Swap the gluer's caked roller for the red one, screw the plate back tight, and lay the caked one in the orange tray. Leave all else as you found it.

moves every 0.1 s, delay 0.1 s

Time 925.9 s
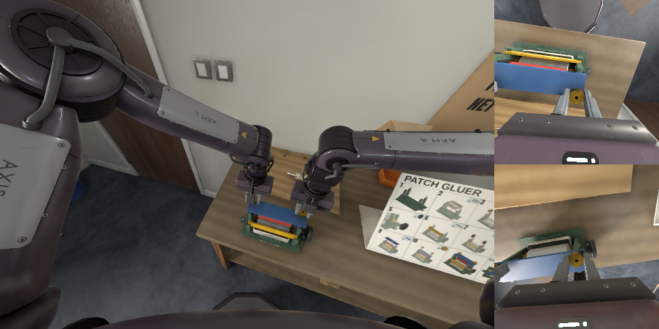C546 R548627316500600500588500453026e610533286 L507628329500600500407500536027e453512298

R499501499500559500500 L498501498500558500500e502501500
R500501499500559500500 L498501498500558500500e500503502
R500501499500559500500 L498501498500558500500e501503502
R500501499500558500500e499498501 L498501498500558500500e501502501
R500501499500559500500e498496501 L498501498501558500500e501503501
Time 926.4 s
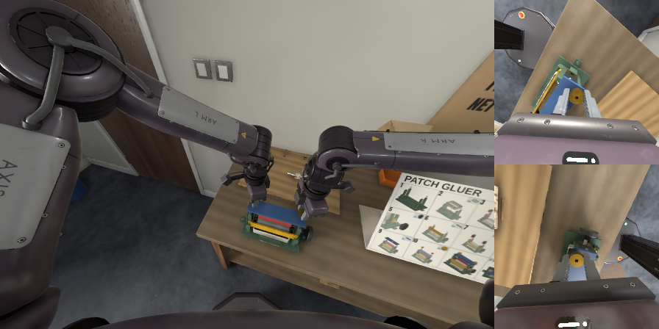C546 R548627316500600500496500400026e610534286 L507628329500600500491500600027e453512298

R500501499500559500500 L498501498501558500500e502502501
R500501499500559500500 L498501498500558501500e502502501
R499501499500559500500e499499501 L498501498500559501500
R499501499500555500510e498496501 L498501498500554500510
R499501499500534500500 L498501498500533500500
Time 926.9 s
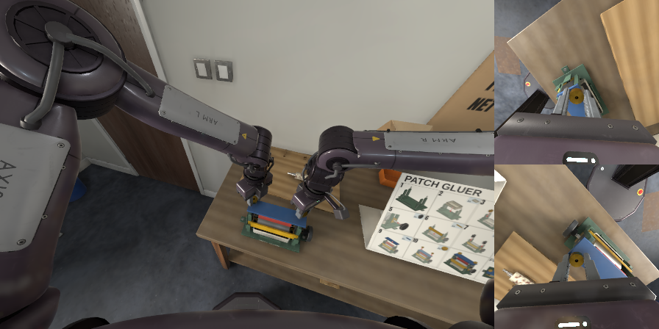C546 R548627316500600500409500458026e610533286 L507628329500600500585500553026e455511297

R499501499500512500500 L498501498500512500500
hold
hold
hold
hold
hold
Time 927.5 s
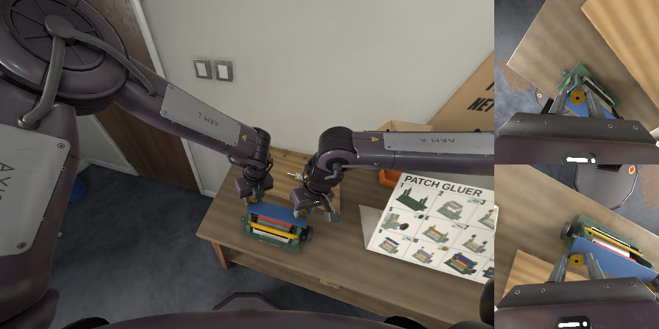C546 R548628316500600500403500477036e610533286 L507629328500600500594500535037e457509295

R500499499500475500500 L500499500500475500500e489514511
R499499499500451500500 L500499500500450500500e481523517
R498500499500443500500 L498499499500443500500
R499500499501442499500e496493501 L498499499500442500500
R499499498501442500500 L500499499500442500500
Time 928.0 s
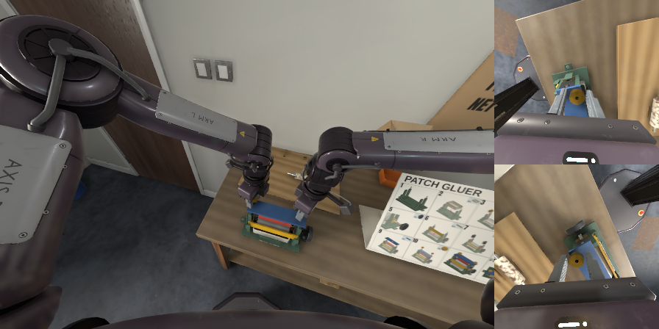C546 R548628316500600500440500420036e609531286 L507629328500600500549500587037e450516300

R499498498500442500500e496492501 L500499498500442500500
R500499499500442499500 L500499498500442500500
R499499500500442499500 L499499499500442500500
R499500499500442500500e496492500 L499499499500442500500
R499499499500442500500 L499499499501442500500
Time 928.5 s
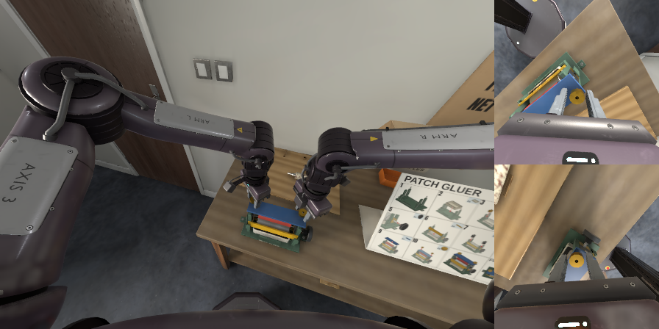C546 R548628316500600500545500411036e607527286 L507628329500600500443500582037e444525304

R499499498500442500500e498499501 L499499499501442500500e497510503
R499499498500442500500 L499498499500442500500
R500499499500442500500 L500499499500442500500
R499499500500442500500 L499499499500442500500e498511503
R499499499500442500500e501505502 L499499499500442499500e501500500
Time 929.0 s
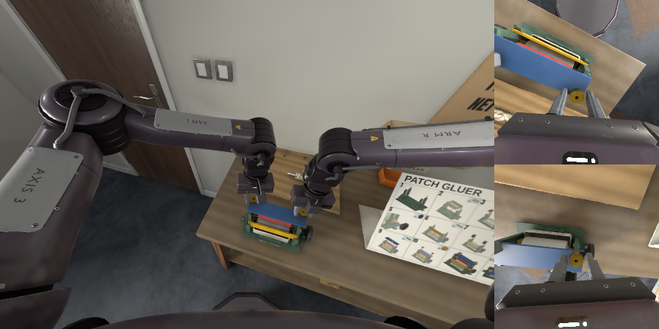C546 R548627316500600500600500501036e606525285 L507628329500600500401500485037e441532307

R499499499501442500500 L499499499500442499500e501500500
R500500498500442500500 L499499498500443500500e502500500
R499499499500442500500e499503502 L499499499500442500500e502499500
R498499499500442500500 L499499499500442500500e502499500
R499499499500442500500 L499499499500442500500e501501500
